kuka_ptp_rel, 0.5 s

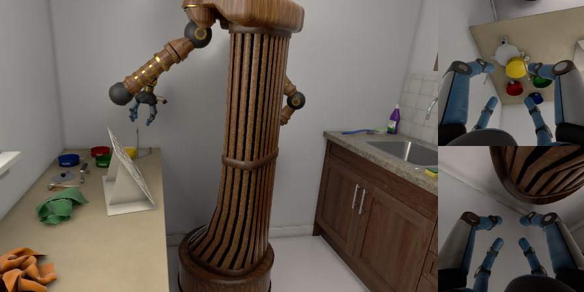R joints -20 -49 1 98 -6 -36 -9, 131 -253 617, 24 1 -97, 81 54 21, 59, tips 0 -40 179, 39 0 178, 0 39 178, -39 0 178. L joints 49 52 -97 120 39 -107 58, 567 146 1027, 18 15 -97, -98 15 -16, 103, tips 0 62 179, 61 0 179, 0 -61 179, -61 0 179. Torso joints 541. Base. Camera -817 1411 1447, 52 -80 -30, -83 -55 5

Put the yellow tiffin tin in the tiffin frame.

R: PTP_REL {A1 0.02, A2 0.10, A3 0.00, A4 -0.23, A5 -0.02, A6 0.14, A7 0.01}
L: PTP_REL {A1 2.41, A2 6.41, A3 -2.97, A4 -1.09, A5 6.72, A6 8.89, A7 -17.90}
L: GRIP(132.1)
L: SET_thumb({thumb_x 0.0, thumb_y 8.6, thumb_z 0.0})
L: SET_index({index_x 9.3, index_y 0.0, index_z 0.0})
L: SET_middle({middle_x 0.0, middle_y -8.3, middle_z 0.0})
L: SET_ring({ring_x -9.8, ring_y 0.0, ring_z 0.0})
SET_torso({t1 1.2})
